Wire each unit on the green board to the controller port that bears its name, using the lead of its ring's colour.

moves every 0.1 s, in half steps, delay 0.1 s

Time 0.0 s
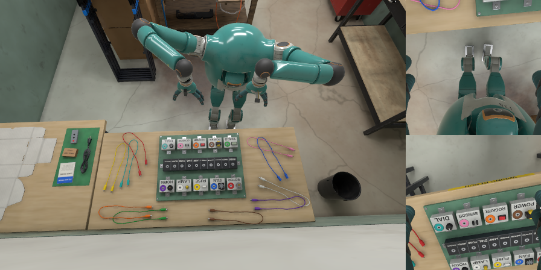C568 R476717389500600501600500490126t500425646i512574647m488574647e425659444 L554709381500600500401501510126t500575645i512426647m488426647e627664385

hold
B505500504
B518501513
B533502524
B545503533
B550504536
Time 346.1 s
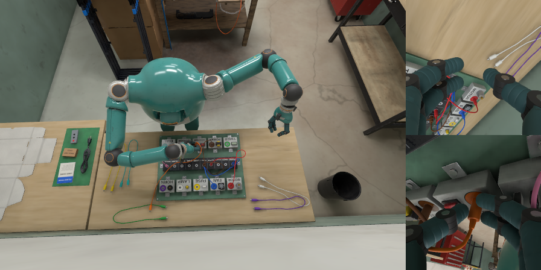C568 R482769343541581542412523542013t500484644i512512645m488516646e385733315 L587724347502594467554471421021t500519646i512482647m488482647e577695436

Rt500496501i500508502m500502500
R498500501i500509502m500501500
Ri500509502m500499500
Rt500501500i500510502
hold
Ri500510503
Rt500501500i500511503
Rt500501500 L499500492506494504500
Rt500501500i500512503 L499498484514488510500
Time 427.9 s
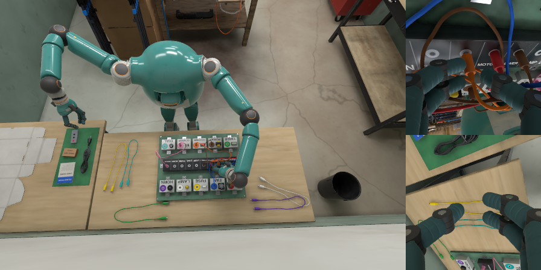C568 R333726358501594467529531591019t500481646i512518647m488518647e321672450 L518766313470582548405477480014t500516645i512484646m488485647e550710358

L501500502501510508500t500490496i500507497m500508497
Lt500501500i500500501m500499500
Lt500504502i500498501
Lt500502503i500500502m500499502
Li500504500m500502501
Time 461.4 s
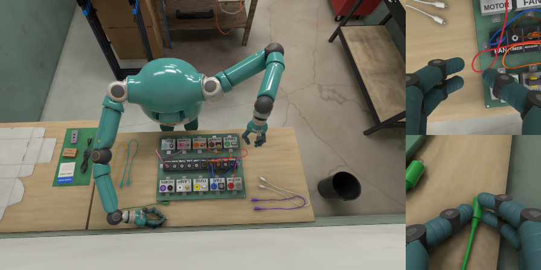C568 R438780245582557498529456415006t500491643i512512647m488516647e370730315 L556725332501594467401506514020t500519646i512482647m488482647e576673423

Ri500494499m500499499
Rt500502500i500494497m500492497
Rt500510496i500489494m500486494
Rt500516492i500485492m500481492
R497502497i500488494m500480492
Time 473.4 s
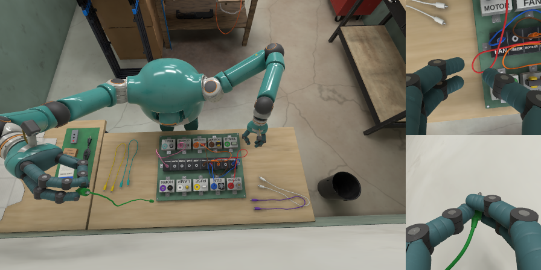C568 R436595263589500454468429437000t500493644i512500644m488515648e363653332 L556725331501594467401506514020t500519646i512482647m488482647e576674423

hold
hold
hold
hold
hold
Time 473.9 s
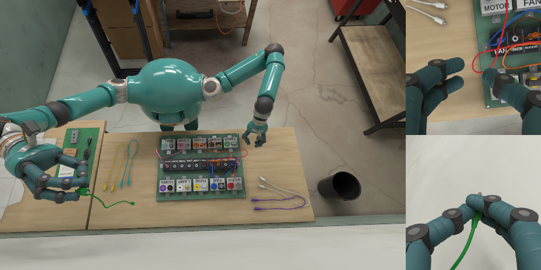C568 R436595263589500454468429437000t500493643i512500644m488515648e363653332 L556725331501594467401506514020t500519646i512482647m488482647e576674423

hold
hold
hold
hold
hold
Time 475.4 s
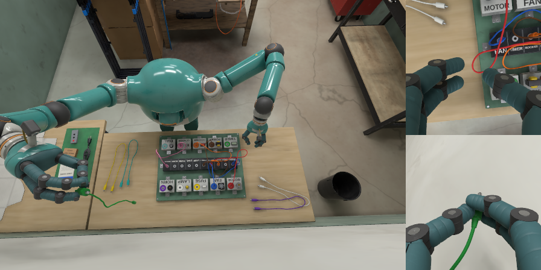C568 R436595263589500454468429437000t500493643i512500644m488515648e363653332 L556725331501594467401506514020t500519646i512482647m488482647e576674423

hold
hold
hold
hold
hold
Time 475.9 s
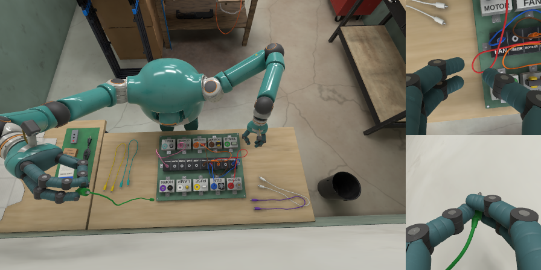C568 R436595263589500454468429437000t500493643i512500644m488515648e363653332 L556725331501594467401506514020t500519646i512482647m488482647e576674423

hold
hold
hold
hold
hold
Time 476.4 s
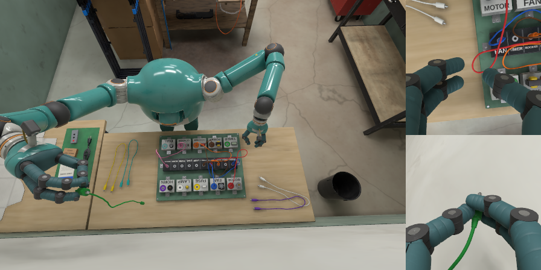C568 R436595263589500454468429437000t500493643i512500644m488515648e363653332 L556725331501594467401506514020t500519646i512482647m488482647e576674423

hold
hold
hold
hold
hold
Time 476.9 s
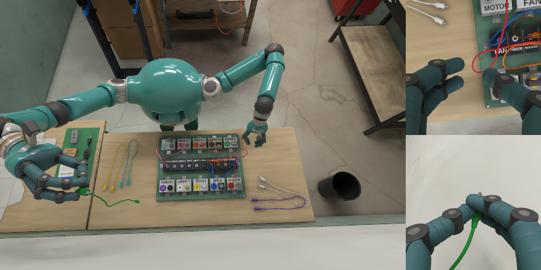C568 R436595263589500454468429437000t500493643i512500644m488515648e363653332 L556725331501594467401506514020t500519646i512482647m488482647e576674423

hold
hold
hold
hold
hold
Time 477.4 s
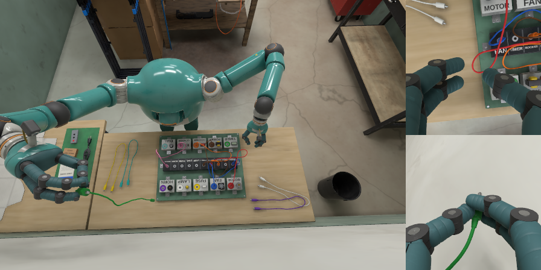C568 R436595263589500454468429437000t500493643i512500644m488515648e363653332 L556725331501594467401506514020t500519646i512482647m488482647e576674423

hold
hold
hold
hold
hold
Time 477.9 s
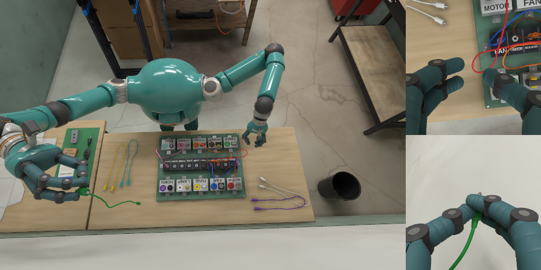C568 R436595263589500454468429437000t500493643i512500644m488515648e363653332 L556725331501594467401506514020t500519646i512482647m488482647e576674423

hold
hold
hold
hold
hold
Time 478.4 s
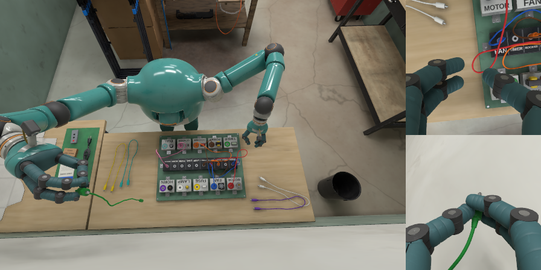C568 R436595263589500454468429437000t500493643i512500644m488515648e363653332 L556725331501594467401506514020t500519646i512482647m488482647e576674423

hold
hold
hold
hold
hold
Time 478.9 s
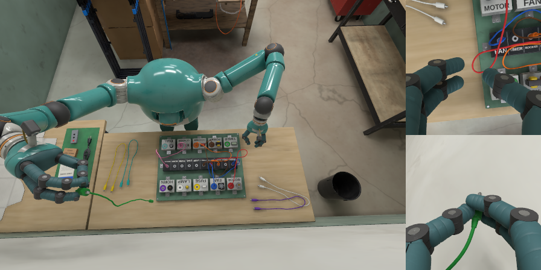C568 R436595263589500454468429437000t500493643i512500644m488515648e363653332 L556725331501594467401506514020t500519646i512482647m488482647e576674423

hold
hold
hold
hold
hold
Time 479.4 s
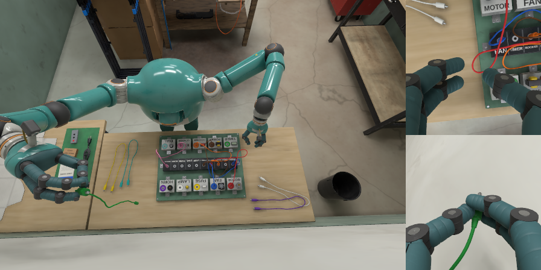C568 R436595263589500454468429437000t500493643i512500644m488515648e363653332 L556725331501594467401506514020t500519646i512482647m488482647e576674423

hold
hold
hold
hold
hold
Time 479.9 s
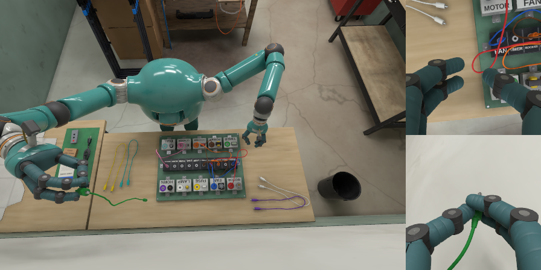C568 R436595263589500454468429437000t500493643i512500644m488515648e363653332 L556725331501594467401506514020t500519646i512482647m488482647e576674423

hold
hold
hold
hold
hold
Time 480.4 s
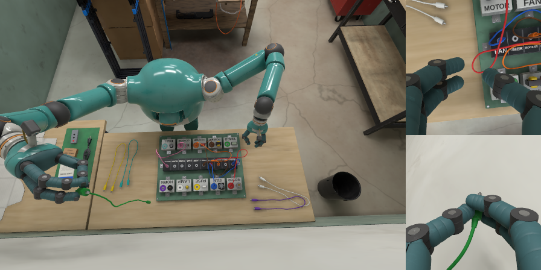C568 R436595263589500454468429437000t500493643i512500644m488515648e363653332 L556725331501594467401506514020t500519646i512482647m488482647e576674423

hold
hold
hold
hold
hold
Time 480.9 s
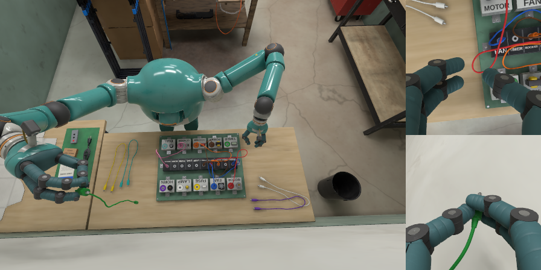C568 R436595263589500454468429437000t500493643i512500644m488515648e363653332 L556725331501594467401506514020t500519646i512482647m488482647e576674423

B499501500
B498504500
B496508500
B494512500
B493515500
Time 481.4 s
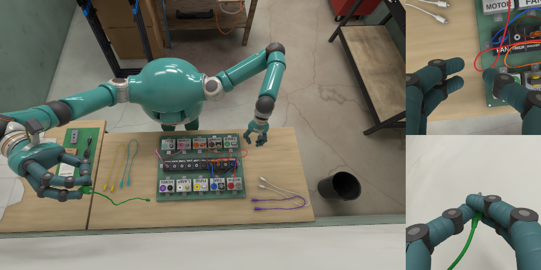C568 R437595264589500454467429437000t500493643i512500644m488515648e364653333 L557724332502594467401506514020t500519646i512482647m488482647e577673424

B492518499
B490521499
B488524500
B486527500
B485530499
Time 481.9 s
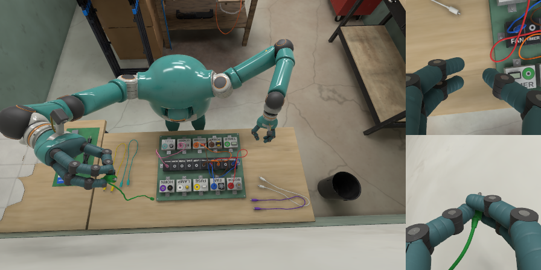C568 R447595269589500454467429437000t500493643i512500644m488515648e375653338 L568725337501594467401506514020t500519646i512482647m488482647e588674429

B485532499
B484533499
B483535500
B482537500
B482537499
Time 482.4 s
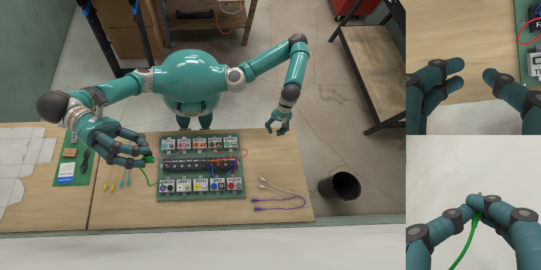C568 R464595279589500454467429437000t500493643i512500644m488515648e392653348 L585725347501594467401506514020t500519646i512482647m488482647e605674438

B482538499
B482538499
B481538499
B482538499
B482537500
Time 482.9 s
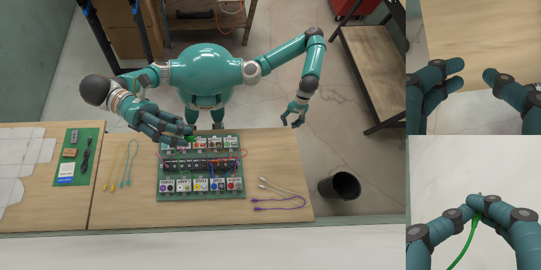C568 R487595291589500454467429437000t500493643i512500644m488515648e412653359 L608725358501594467401506515020t500519646i512482647m488482647e626674448

B483535500
B483534499
B484532499
B486530499
B487528500
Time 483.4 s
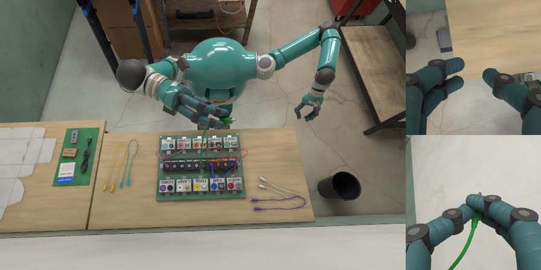C568 R505595301589500453467429437000t500493643i512500644m488515648e431653369 L626725368501594467401506515020t500519646i512482647m488482647e645674458

B488525500
B489522500
B491519499
B493515499
B494512500
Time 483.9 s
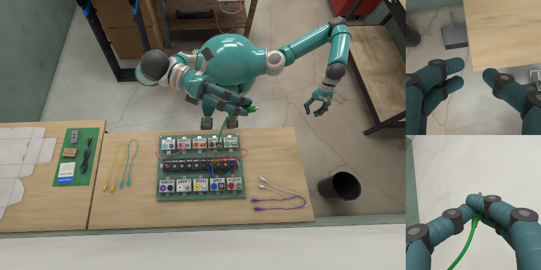C568 R518595308588500453467429438000t500493643i512500644m488515648e444653376 L639725374501594467401506515020t500519646i512482647m488482647e658674465

B496509500
B497505500
hold
hold
hold
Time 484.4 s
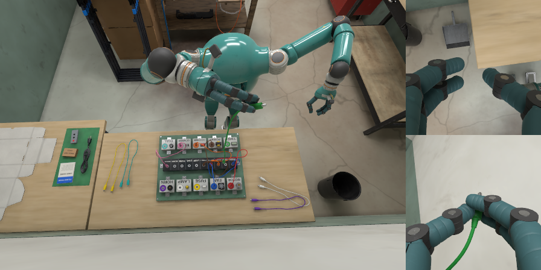C568 R521595309588500453467429437000t500493643i512500644m488515648e448653379 L642725376501594467401506515020t500519646i512482647m488482647e662674467

hold
hold
hold
hold
hold
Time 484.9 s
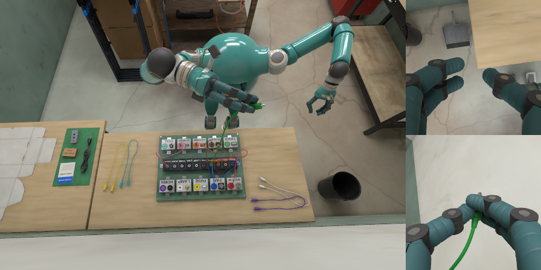C568 R521595309588500453467429437000t500493643i512500644m488515648e448653378 L642725376501594467401506515020t500519646i512482647m488482647e662673467

hold
hold
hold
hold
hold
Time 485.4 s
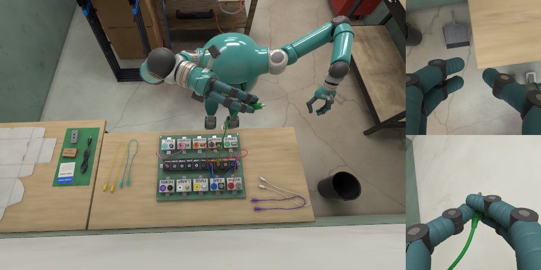C568 R521595309588500453467429437000t500493643i512500644m488515648e448653378 L642725376501594467401506515020t500519646i512482647m488482647e662673467

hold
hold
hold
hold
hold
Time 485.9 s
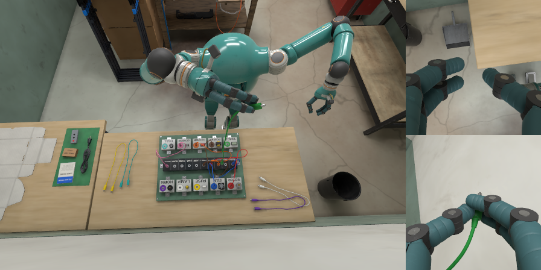C568 R521595309588500453467429437000t500493643i512500644m488515648e448653378 L642725376501594467401506515020t500519646i512482647m488482647e662674467

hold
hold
R525504505
R554508510
R587514515
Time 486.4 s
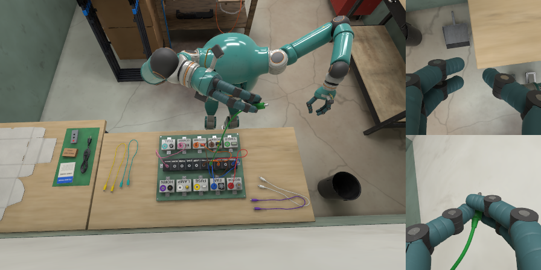C568 R524595310588500453467429437000t500493643i512500644m488515648e449653378 L641724376501594467401506515020t500519646i512482647m488482647e662673467

R608518521
R617520523e537486496
R619520522e544482500
R619518524e553480501
R617518523e561480501
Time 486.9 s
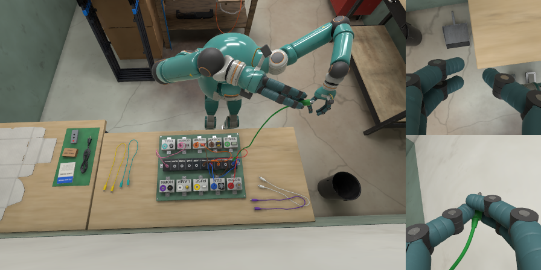C568 R554601315588500453467430437000t500493643i512500644m488515648e457651377 L641725376501594467401506515020t500519646i512482647m488482647e662674467

R619520522e568482503
R617520523e575484505
R617520523e580488507
R614524521e583490510
R615538523e578492514
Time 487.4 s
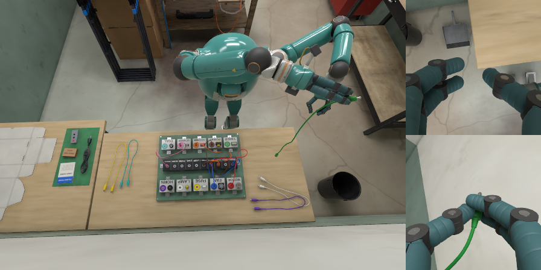C568 R584606321588500453467430437000t500493643i512500644m488515648e477646378 L641725376501594467401506515020t500519646i512482647m488482647e662674467

R607564519e566498514
R581576515e539494515
R552586512498500501500e518484522
R529582511497500503500e506474530
R506582506497502509500e494486513
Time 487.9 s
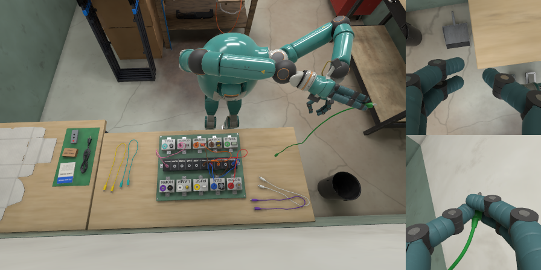C568 R610625326588500453467429438000t500493643i512500644m488515648e492643383 L642725376501594467401506515020t500519646i512482647m488482647e662673467

R494574506496504514500e478508484
R487576500494508515500e472526467
R475586506489510525500e470508487
R454606515481514544500e465494501
R436612523477516558500t500509496i500496498e458496499
